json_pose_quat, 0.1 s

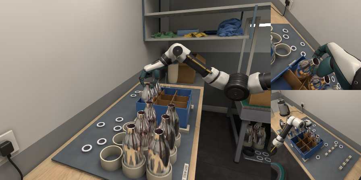R 633 -480 1123, 22 1 -97, 97 5 22, 28, tips 15 24 124, 24 66 125, 6 66 125, -10 43 56, -22 42 50. Base. Camera 607 330 1409, 11 -93 -36, -99 -9 -5
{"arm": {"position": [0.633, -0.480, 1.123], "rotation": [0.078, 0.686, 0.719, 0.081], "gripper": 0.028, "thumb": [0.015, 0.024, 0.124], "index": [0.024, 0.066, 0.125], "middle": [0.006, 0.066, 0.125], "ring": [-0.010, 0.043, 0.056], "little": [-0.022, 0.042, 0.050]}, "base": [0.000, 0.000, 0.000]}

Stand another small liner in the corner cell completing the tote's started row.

{"arm": {"position": [0.633, -0.481, 1.106], "gripper": 0.013, "thumb": [0.015, 0.042, 0.120], "index": [0.023, 0.059, 0.123], "middle": [0.006, 0.058, 0.122], "ring": [-0.010, 0.042, 0.056], "little": [-0.021, 0.042, 0.051]}}
